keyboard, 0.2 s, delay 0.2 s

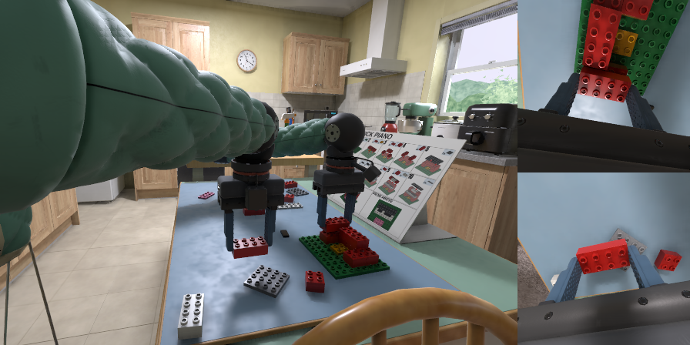R -10 228 425, 0 100 0, 96 0 29, 63. L 192 242 568, 0 100 0, -96 0 -30, 63. Camera 309, 1 22 97, 100 -3 0

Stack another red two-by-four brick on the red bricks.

R> w1 x10 L> f1 w1 x10
